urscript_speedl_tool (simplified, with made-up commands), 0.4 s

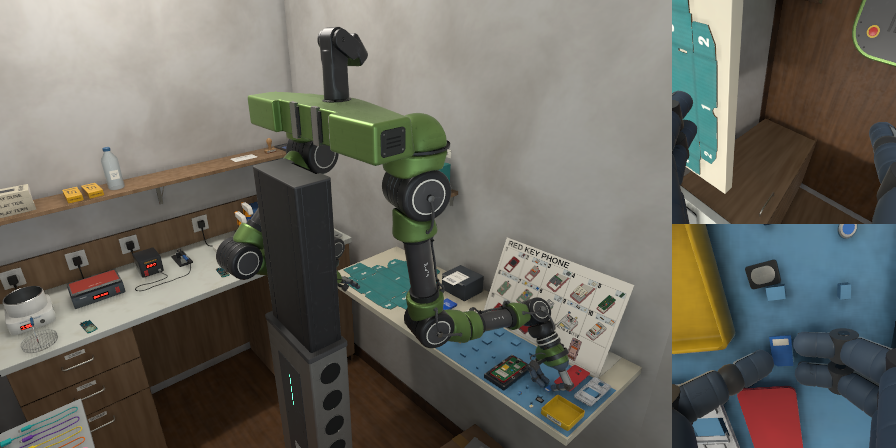R 562 1018 1022, 3 100 -4, -56 5 83, 13, tips 0 -16 130, 12 15 131, -12 14 131. L -32 921 1381, 33 89 30, -66 45 -60, 126, tips 0 75 145, 12 -74 147, -12 -74 147. Base. Camera 1931, -2 41 91, 100 6 0

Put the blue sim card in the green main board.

right: speedl(in_tool([0.002, 0.001, 0.009, 0.00, 0.00, -0.02]), a=5)
right: rq_move(228)
right: set_thumb([0.000, 0.000, 0.000])
right: set_index([0.000, 0.000, 0.000])
right: set_middle([0.000, 0.000, 0.000])
left: speedl(in_tool([0.000, 0.000, 0.000, 0.00, 0.00, 0.00]), a=5)
left: rq_move(0)
left: set_thumb([0.000, 0.000, 0.000])
left: set_index([0.000, 0.000, 0.000])
left: set_middle([0.000, 0.000, 0.000])
set_base([0.000, 0.000, 0.000])
